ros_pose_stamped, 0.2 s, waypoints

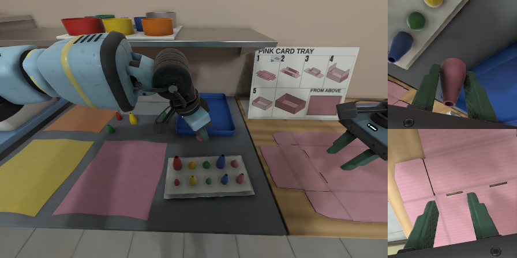R 412 -367 112, 1 1 -100, 100 1 1, 38. L 499 -12 101, 18 -30 -94, 85 52 0, 31. Base. Head 2 44. Camera 216 2 393, 72 2 -70, 3 -100 0
right_pose: {position: {x: 0.4117, y: -0.3668, z: 0.1116}, orientation: {x: 0.703, y: 0.711, z: 0.005, w: 0.001}}
right_gripper: {position: 0.0378}
left_pose: {position: {x: 0.4993, y: -0.0120, z: 0.1013}, orientation: {x: 0.481, y: 0.859, z: -0.087, w: 0.155}}
left_gripper: {position: 0.0314}
base: {forward: 0.0000, left: 0.0000, turn_left: 0.000}
head: {pan: 0.029, tilt: 0.770}

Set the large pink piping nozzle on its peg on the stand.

right_pose: {position: {x: 0.4116, y: -0.3668, z: 0.1118}, orientation: {x: 0.703, y: 0.711, z: 0.005, w: 0.001}}
left_pose: {position: {x: 0.4839, y: -0.0427, z: 0.1016}, orientation: {x: 0.536, y: 0.825, z: -0.097, w: 0.150}}
left_gripper: {position: 0.0268}
